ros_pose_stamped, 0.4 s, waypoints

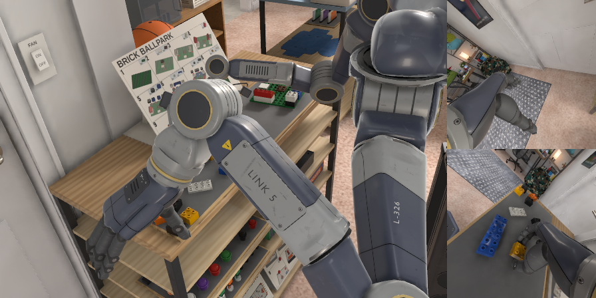R 510 -140 28, 0 -1 -100, 26 96 -1, 46, tips 15 16 124, 24 77 126, 6 77 126, -10 41 66, -22 39 60. L 402 411 296, 0 0 -100, -82 -57 0, 96, tips 15 12 123, 21 -106 124, 4 -106 125, -13 -107 122, -28 -104 102. Base. Camera 144 747 755, 27 -75 -60, -96 -28 -9
right_pose: {position: {x: 0.5099, y: -0.1401, z: 0.0278}, orientation: {x: -0.132, y: -0.991, z: 0.004, w: 0.001}}
right_gripper: {position: 0.0463}
right_thumb: {thumb_x: 0.0148, thumb_y: 0.0159, thumb_z: 0.1244}
right_index: {index_x: 0.0236, index_y: 0.0772, index_z: 0.1255}
right_middle: {middle_x: 0.0064, middle_y: 0.0771, middle_z: 0.1255}
right_ring: {ring_x: -0.0101, ring_y: 0.0406, ring_z: 0.0657}
right_little: {little_x: -0.0217, little_y: 0.0390, little_z: 0.0597}
left_pose: {position: {x: 0.4016, y: 0.4111, z: 0.2959}, orientation: {x: -0.885, y: 0.466, z: -0.001, w: 0.000}}
left_gripper: {position: 0.0960}
left_thumb: {thumb_x: 0.0151, thumb_y: 0.0120, thumb_z: 0.1231}
left_index: {index_x: 0.0211, index_y: -0.1057, index_z: 0.1242}
left_middle: {middle_x: 0.0040, middle_y: -0.1062, middle_z: 0.1253}
left_ring: {ring_x: -0.0125, ring_y: -0.1069, ring_z: 0.1215}
left_little: {little_x: -0.0281, little_y: -0.1044, little_z: 0.1022}
base: {forward: 0.0000, left: 0.0000, turn_left: 0.000}

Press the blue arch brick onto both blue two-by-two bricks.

right_pose: {position: {x: 0.5101, y: -0.1395, z: 0.0720}, orientation: {x: -0.132, y: -0.991, z: 0.004, w: 0.001}}
right_gripper: {position: 0.0467}
right_thumb: {thumb_x: 0.0149, thumb_y: 0.0152, thumb_z: 0.1244}
right_index: {index_x: 0.0236, index_y: 0.0776, index_z: 0.1255}
right_middle: {middle_x: 0.0063, middle_y: 0.0772, middle_z: 0.1255}
right_ring: {ring_x: -0.0102, ring_y: 0.0406, ring_z: 0.0658}
right_little: {little_x: -0.0214, little_y: 0.0390, little_z: 0.0598}
left_pose: {position: {x: 0.4014, y: 0.4111, z: 0.2959}, orientation: {x: -0.885, y: 0.466, z: -0.001, w: 0.000}}
